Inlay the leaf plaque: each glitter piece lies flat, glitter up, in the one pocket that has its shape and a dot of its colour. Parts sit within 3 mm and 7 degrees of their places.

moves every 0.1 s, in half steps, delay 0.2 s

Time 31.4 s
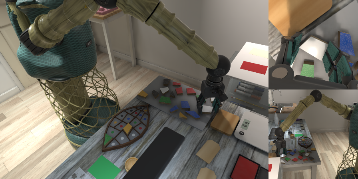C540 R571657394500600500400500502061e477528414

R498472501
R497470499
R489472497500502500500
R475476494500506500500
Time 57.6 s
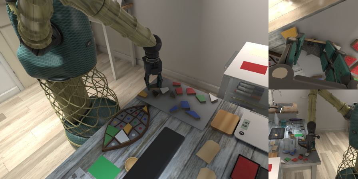C540 R510648432500600500599500512049e439508383

R453498459499576503500
R453498459501576502500
R454498456500578500500
R452500455498578501500
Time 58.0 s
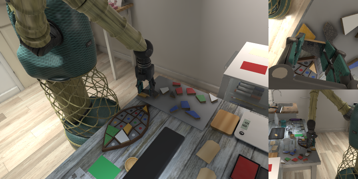C540 R499648421500600501586500449049e430497387

R452500457498578501500e481462532
R452498457498578501500
R454498456500578500500
R452498457501578502500
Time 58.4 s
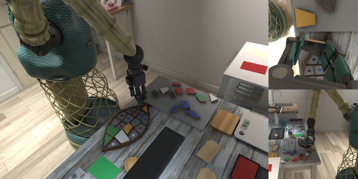C540 R490648413500600500548500412049e426491392

R452500457499578503500
R454500456498578501500
R455502458498576501500
R458504463500566500500e494488515
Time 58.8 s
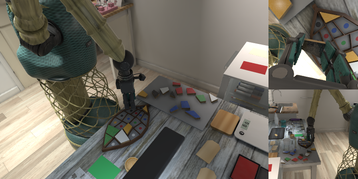C540 R478648402500600500484500401049e423483401

R465508469500554500500e500496506
R476514478500538500500e511502507
R486516488499524503500e517506507
R494510496e512504504
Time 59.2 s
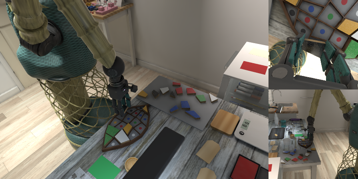C540 R470650395501600501445501417049e423482403

hold
hold
hold
R500506500
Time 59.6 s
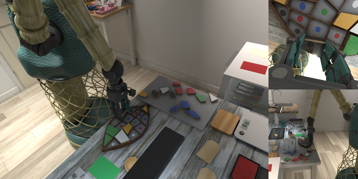C540 R470651394500600500441500419049e424482403

R500512500500502500500
R500514500
R500512500
R501510502
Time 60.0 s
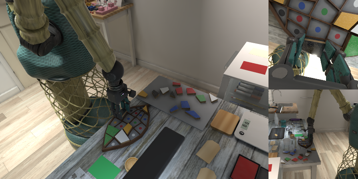C540 R470653394500600500440500420049e426483403

R501510502
hold
R498502501499500498510
R498500501499500498506
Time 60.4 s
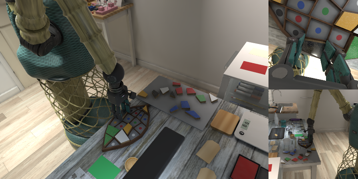C540 R470655394500600500440500420049e428485403

hold
hold
R503498501
R501488502
R501478502500500500494
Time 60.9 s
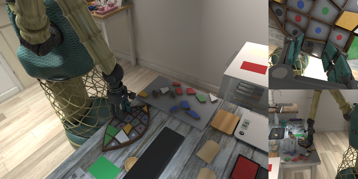C540 R470655394500600500440500420055e428485403

R505472509500498500500
R514476518
R530482534500498500500
R543488553501496502500
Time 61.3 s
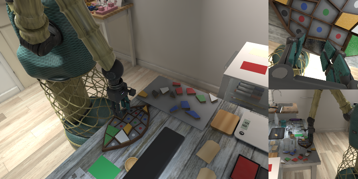C540 R471650396501600500441500419049e425482405

R555494570501494502500
R565498582500494500500
R568500585502494499500
R567502583502494499500e545510540
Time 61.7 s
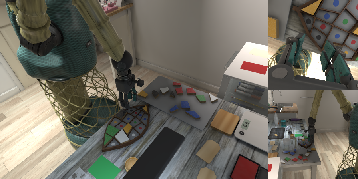C540 R482649410500600500444499417049e433481415

R560506573501494497500e542512537
R550510562501494497500e538514532
R533514544e530514520
R521514525e522514510
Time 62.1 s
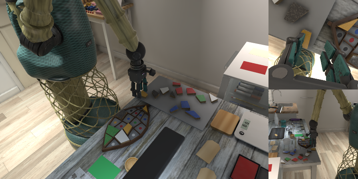C540 R495650426500600500448500415049e443484424

R510510511e511508503
Re503504497
hold
hold
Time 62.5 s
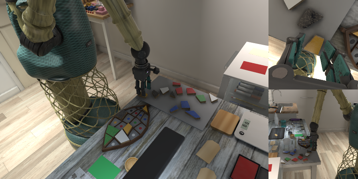C540 R498652430500600500448500414049e446486426

hold
hold
R498510501
R498520501
R500520500
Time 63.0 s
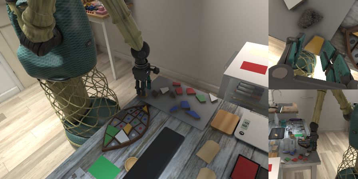C540 R498652430500600500448501414049e447486426

R500516500
R500510500
R500504500500500500489
hold
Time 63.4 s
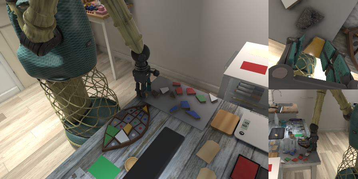C540 R498656429500600500448500414049e450489426

hold
R500500500500500500494
R500498500
R500490500
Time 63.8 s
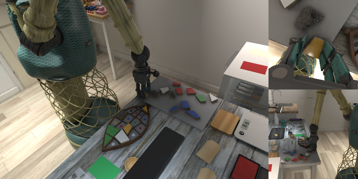C540 R498657429500600500448501414042e450489426

R500482500
R501474502
R498470501
R494472494500506500500
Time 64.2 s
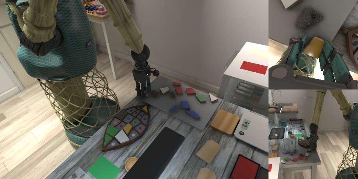C540 R498654429500600500448501414042e447487426

R487478485500514500500
R475484470500528500500
R466488454500540500500
R455494441501554502500
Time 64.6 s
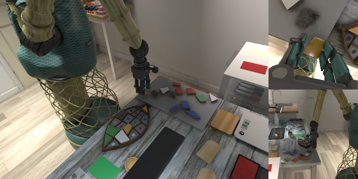C540 R496649427500600500442501419042e442483426

R446498431501564502500
R445500428498566501500
R445500428498566501500
R443500428498566501500e480494483
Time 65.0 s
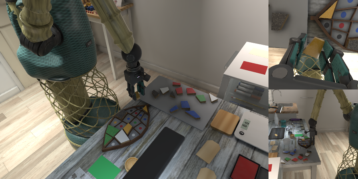C540 R486648414500600501413501450042e436480423

R442500426498568501500
R442500426498568501500
R445500430501564502500
R452504438501558502500
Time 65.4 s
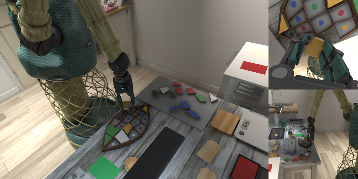C540 R473648398501600500400501499042e432479418

R460510448498548501500
R471516463498534501500
R483516480498520501500
R493510492498508501500
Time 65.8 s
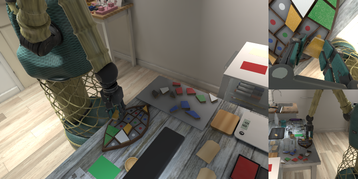C540 R464649385500600500407500538042e430480413

hold
hold
R500504500500500500500
R499510498
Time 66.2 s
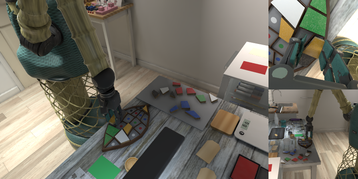C540 R462651383500600500410500544042e431481413

R499512498
R498510501
R499510503
R501510502
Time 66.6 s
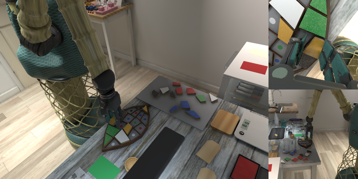C540 R462653383500600500410500544042e432482412

hold
R500504500500500500510
R501502502500500500506
R501500502
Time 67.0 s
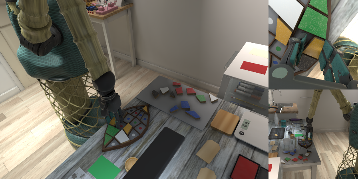C540 R462655383500600500410500544042e433484410

hold
R498498501
R500488500
R503476501500500500481
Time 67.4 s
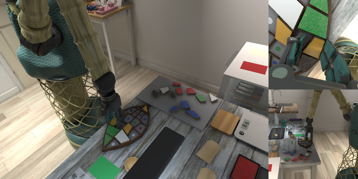C540 R462655383500600500410500544048e433484410

R511472507500498500500
R523476513500494500500
R549484526500488500500
R574488539500482500500
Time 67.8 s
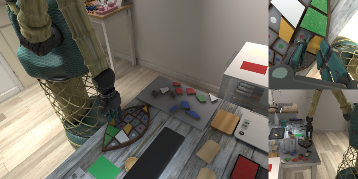C540 R463650384500600500410500543029e432481415

R596494549500478500500
R609498557500474500500e547516535
R614500559500472500500
R615500561502472499500
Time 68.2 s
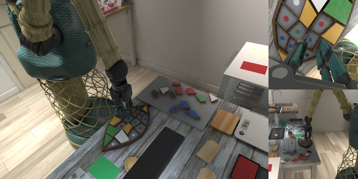C540 R481648393500600500404500529029e441483423

R617498563501472497500
R617498561501472497500
R616500559499472498500
R614502559500472500500
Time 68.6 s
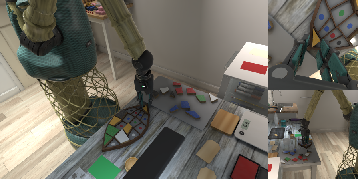C540 R506648406500600500400500509029e452488432

R602506555502474499500
R581510543501480497500
R555514526501486497500
R535514518501490497500
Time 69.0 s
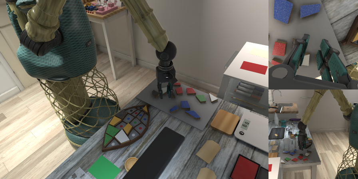C540 R529649418499600500401499489029e462496438

R515510508
R503504503
hold
hold
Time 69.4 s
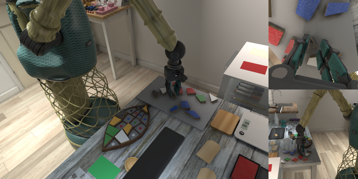C540 R535652421500600500401500483029e465499438

R499510498
R499518498e508512493
R500520500e508512493
R500516500e507510496
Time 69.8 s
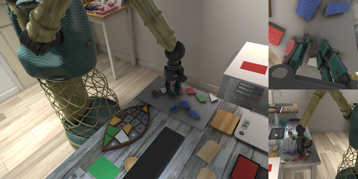C540 R535653421500600500401500483029e465499438

Re504506499
R500502500498500501489
hold
R501500502500500500500
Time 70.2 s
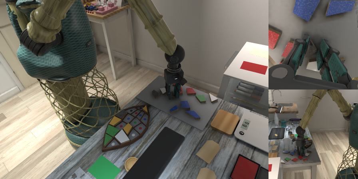C540 R535656421500600500401500483028e467501437

hold
hold
R500492500500500500493
R500482500
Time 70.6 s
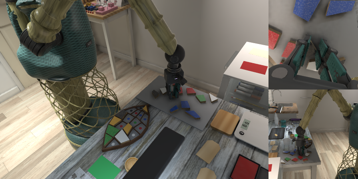C540 R535656421500600500401500483022e467501437

R498472501
R498470501500500500504
R493474498500494500500
R487478494500486500500
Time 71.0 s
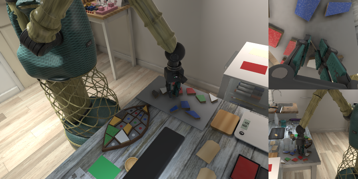C540 R535652421500600500401500483022e464498438

R473484488500472500500
R461490483500460500500
R450494476500446500500e461482439
R443498473501438502500e455484428
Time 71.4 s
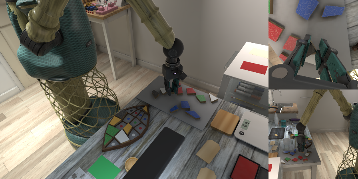C540 R531648419500600500405500468022e458494433

R438502472501434502500e455488428
R436500472500434500500e452488431
R438498472498434501500e449488435
R436500472498434501500
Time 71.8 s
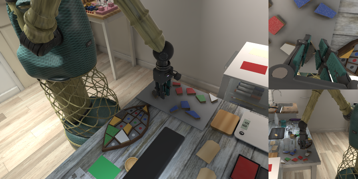C540 R518648413500600501430501429022e448491418

R438502472501434502500
R441502473501436502500
R446504476498442501500
R454508481498454501500
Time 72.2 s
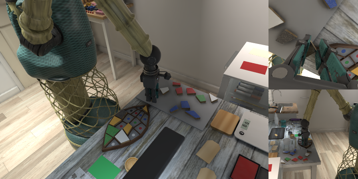C540 R506648408500600501467501406022e440490407

R470512487501468502500
R483514493501480502500
R492510496500490500500
hold
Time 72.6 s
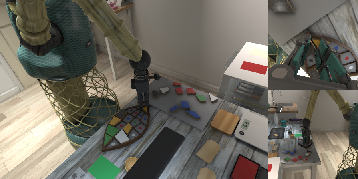C540 R497649404500600500502500400022e432491397

hold
hold
R501506502
R499512503
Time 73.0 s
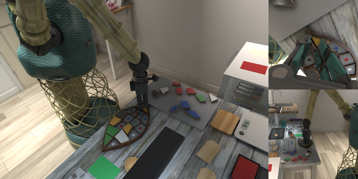C540 R496651403500600500507500400022e432491396

R499512503
R500510500
R500508500
R500504500500500500510
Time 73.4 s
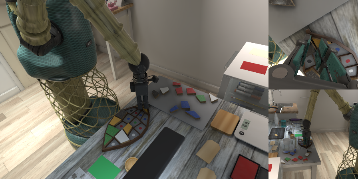C540 R496653403500600501507501400022e434492396

R500500500500500500506
hold
hold
hold
